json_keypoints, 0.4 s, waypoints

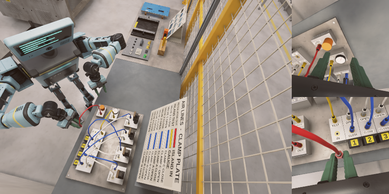R 588 -134 142, 46 29 -84, 55 -84 1, 15. L 503 111 183, 30 -3 -95, 8 100 0, 45. Base. Camera 1045 -120 1062, -30 43 -85, 70 70 11
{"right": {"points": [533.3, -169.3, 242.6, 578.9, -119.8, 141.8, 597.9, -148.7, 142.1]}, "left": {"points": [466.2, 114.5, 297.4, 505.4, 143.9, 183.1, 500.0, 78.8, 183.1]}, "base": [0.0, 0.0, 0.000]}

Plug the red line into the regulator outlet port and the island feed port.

{"right": {"points": [551.4, -150.9, 232.9, 603.4, -106.8, 133.6, 614.3, -123.6, 133.9]}, "left": {"points": [503.2, 180.6, 330.0, 531.7, 206.7, 210.0, 480.0, 149.3, 210.1]}, "base": [0.0, -0.1, 0.000]}
